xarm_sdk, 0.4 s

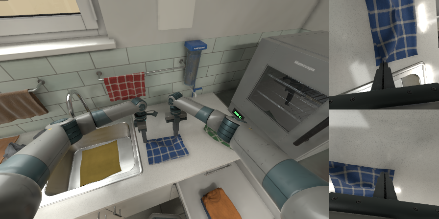R 632 -44 943, -26 -6 -96, 25 -97 -1, 2. L 572 155 944, -26 -7 -96, -93 -24 27, 2. Base. Head 3 45. Camera 140 6 1669, 70 4 -71, 5 -100 0
right.set_servo_cartesian([632.2, -43.6, 942.7, -179.7, 15.7, 14.4])
right.set_gripper_position(15)
left.set_servo_cartesian([572.4, 155.5, 944.1, 164.3, -0.1, -75.7])
left.set_gripper_position(11)
base.move(0.0, 0.0, 0.0)
head.move(3.1, 44.9)

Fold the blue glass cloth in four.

right.set_servo_cartesian([636.3, -42.4, 936.2, -180.0, 15.8, 14.4])
right.set_gripper_position(0)
left.set_servo_cartesian([576.2, 156.1, 937.5, 163.9, 0.0, -75.7])
left.set_gripper_position(0)
